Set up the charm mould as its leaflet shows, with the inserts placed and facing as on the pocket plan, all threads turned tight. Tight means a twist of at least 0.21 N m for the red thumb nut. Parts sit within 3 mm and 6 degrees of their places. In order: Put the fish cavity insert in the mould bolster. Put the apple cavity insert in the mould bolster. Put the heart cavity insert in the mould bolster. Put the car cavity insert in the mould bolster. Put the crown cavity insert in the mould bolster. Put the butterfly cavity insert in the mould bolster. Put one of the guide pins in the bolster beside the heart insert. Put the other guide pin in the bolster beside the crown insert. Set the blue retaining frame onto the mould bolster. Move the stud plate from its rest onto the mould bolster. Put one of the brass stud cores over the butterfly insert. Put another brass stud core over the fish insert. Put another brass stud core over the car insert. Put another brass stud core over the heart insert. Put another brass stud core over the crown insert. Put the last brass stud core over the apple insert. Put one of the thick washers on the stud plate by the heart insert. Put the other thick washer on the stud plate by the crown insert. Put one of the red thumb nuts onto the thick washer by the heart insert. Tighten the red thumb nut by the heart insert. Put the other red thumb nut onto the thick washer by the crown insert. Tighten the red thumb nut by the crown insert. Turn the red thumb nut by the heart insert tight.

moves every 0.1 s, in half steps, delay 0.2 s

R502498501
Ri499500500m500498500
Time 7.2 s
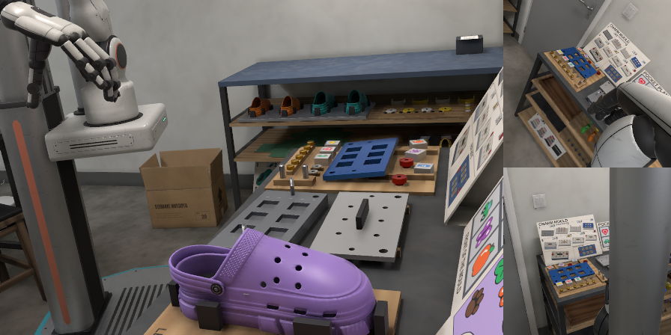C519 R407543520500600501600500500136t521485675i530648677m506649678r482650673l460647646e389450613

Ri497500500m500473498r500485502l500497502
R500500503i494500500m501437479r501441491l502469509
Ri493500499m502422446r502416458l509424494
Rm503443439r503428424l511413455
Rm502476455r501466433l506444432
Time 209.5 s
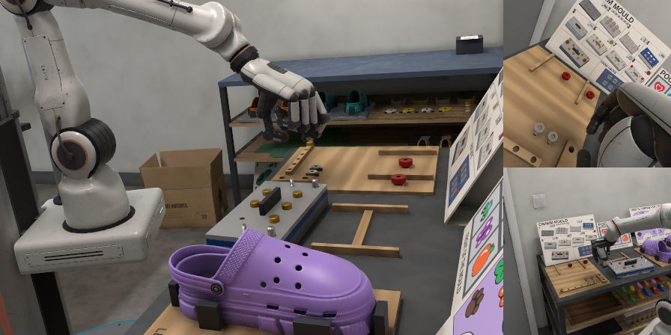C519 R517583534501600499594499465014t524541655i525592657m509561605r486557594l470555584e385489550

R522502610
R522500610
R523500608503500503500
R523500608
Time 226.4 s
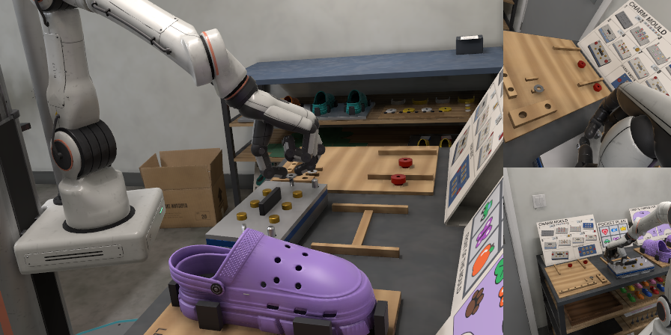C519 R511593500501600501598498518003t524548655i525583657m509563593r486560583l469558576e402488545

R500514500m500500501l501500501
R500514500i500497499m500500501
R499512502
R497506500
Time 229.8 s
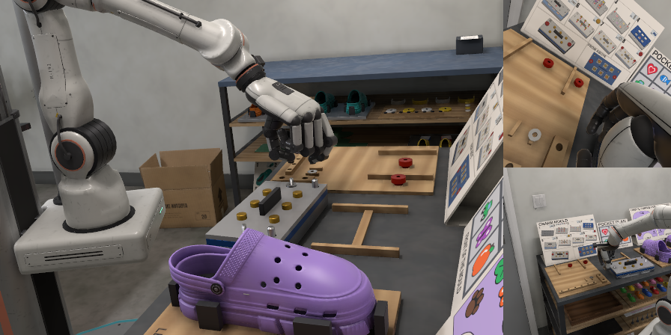C519 R518592518500600501587500451014t524541654i525592657m508561605r486557594l470555584e392488550

R516502547500552503500
R518502551500558503500
R518502551500558503500
R515512543500548503500
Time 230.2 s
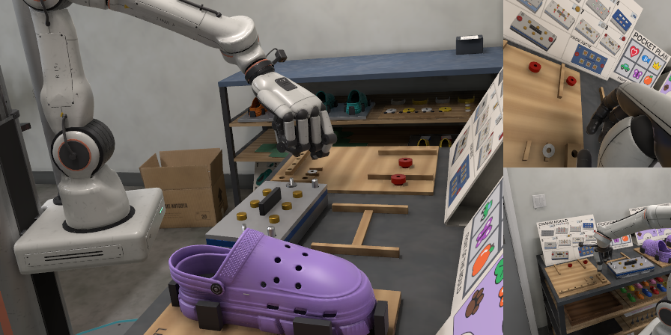C519 R521591527500600500562500422014t524541654i525592657m508561605r486557594l470555584e402488549

R511526532500534503500
R505538517503518503500
R501540506
R497526500502500501500
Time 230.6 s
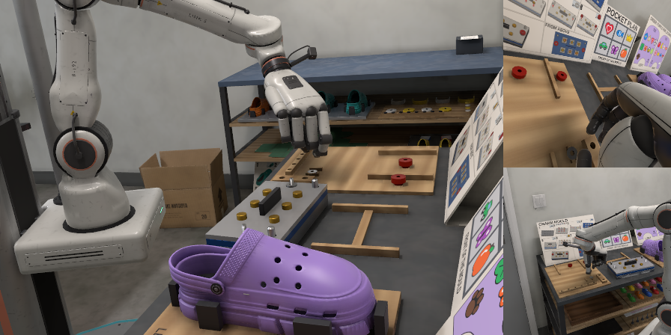C519 R524594535500600499536499407014t524541654i525592657m508561605r486557594l470555584e412489551

hold
R498498499
hold
hold
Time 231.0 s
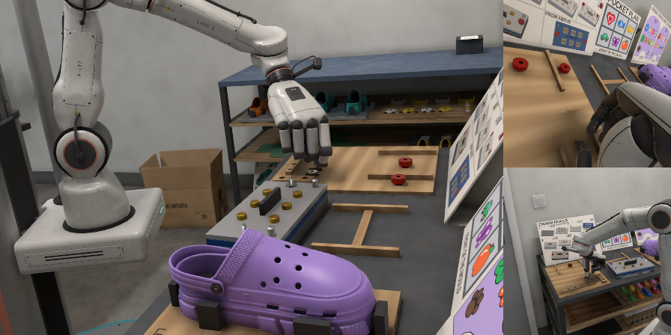C519 R524599536499600500534501406014t524541654i525592657m508561605r486557594l470555584e416490552

hold
hold
R497498497
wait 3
R497508500
R496518502
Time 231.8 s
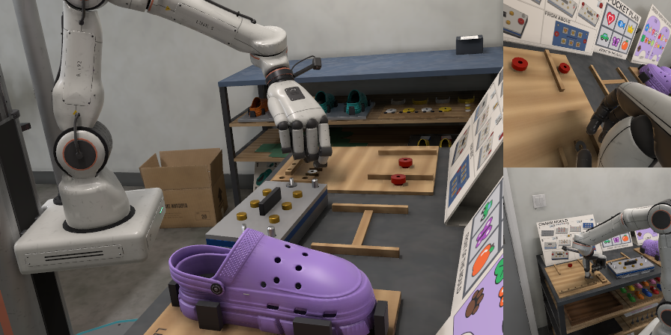C519 R524599536499600501534501406014t524541654i525592657m508561605r486557594l470555584e416490552

R496524502
R497520500
R498512499
R498502499
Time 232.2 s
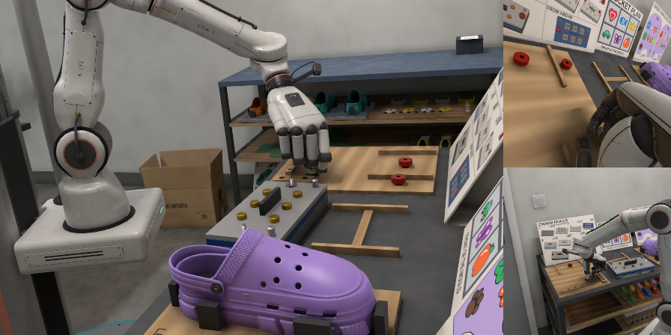C519 R523603536499600500534501406014t524541654i525592657m508561605r486557594l470555584e417490552

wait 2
Rt500503500i500497500
Rt501508500i501491500
Rt500501500i500498499
Rt500502499i500497498m500501499r499500498l500500499
